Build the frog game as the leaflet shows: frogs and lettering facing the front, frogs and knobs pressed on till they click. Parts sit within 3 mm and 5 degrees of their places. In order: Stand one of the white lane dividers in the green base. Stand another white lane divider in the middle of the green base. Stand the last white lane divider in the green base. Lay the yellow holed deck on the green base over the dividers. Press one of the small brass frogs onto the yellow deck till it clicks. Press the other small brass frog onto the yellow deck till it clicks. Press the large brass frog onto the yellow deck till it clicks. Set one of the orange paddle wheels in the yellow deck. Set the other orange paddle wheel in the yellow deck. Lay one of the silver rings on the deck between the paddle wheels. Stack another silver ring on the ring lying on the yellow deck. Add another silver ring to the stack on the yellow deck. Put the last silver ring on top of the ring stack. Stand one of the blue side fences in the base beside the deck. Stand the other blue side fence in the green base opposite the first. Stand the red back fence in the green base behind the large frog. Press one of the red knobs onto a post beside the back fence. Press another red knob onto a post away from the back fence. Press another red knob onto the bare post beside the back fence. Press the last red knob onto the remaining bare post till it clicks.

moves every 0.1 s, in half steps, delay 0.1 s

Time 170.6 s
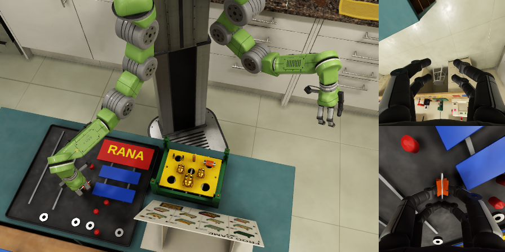C560 R386833371500600500573500432005t519490646i518511646m482505643r482494644e430774435 L632777418531590471559505580043t518530646i518471646m482470646r482529646e565762481

R550440519500516500500
R587444529500528500500
R612452535500536500500
R620458534502538498500
R622460530502540498500i500482492m500489495r500511495
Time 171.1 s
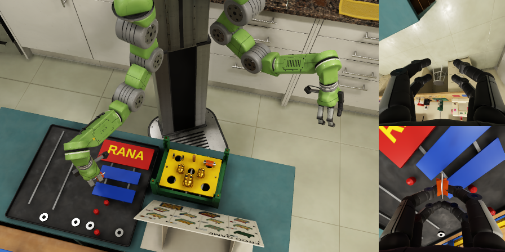C560 R408820377499600499554500416005t519490646i518511646m482505643r482494644e442775445 L632777419531590471559505580043t518530646i518471646m482470646r482529646e565762481

R621462522502540498500
R624464513502540498500e535490527
R625464507502540498500
R625462503500540498500
R625464503500540498500
